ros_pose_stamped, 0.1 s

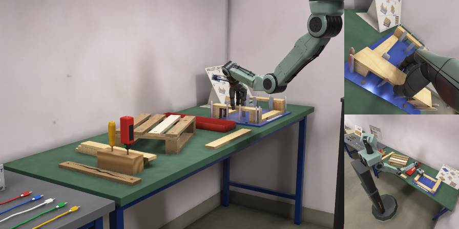R 712 -285 945, -1 0 -100, 10 -99 0, 49, tips 20 21 149, 31 89 150, 8 89 150, -13 52 67. Base. Camera -840 2089 1496, 64 -74 -21, -76 -65 0
pose: {position: {x: 0.7124, y: -0.2846, z: 0.9453}, orientation: {x: -0.999, y: -0.052, z: 0.004, w: 0.000}}
gripper: {position: 0.0490}
thumb: {thumb_x: 0.0200, thumb_y: 0.0206, thumb_z: 0.1486}
index: {index_x: 0.0308, index_y: 0.0887, index_z: 0.1499}
middle: {middle_x: 0.0081, middle_y: 0.0887, middle_z: 0.1496}
ring: {ring_x: -0.0134, ring_y: 0.0517, ring_z: 0.0674}
base: {forward: 0.0000, left: 0.0000, turn_left: 0.000}

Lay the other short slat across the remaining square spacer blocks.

pose: {position: {x: 0.7124, y: -0.2846, z: 0.9452}, orientation: {x: -0.999, y: -0.051, z: 0.005, w: 0.001}}
gripper: {position: 0.0511}
thumb: {thumb_x: 0.0200, thumb_y: 0.0196, thumb_z: 0.1486}
index: {index_x: 0.0307, index_y: 0.0898, index_z: 0.1500}
middle: {middle_x: 0.0081, middle_y: 0.0899, middle_z: 0.1497}
ring: {ring_x: -0.0133, ring_y: 0.0509, ring_z: 0.0679}
base: {forward: -0.0001, left: 0.0000, turn_left: 0.000}
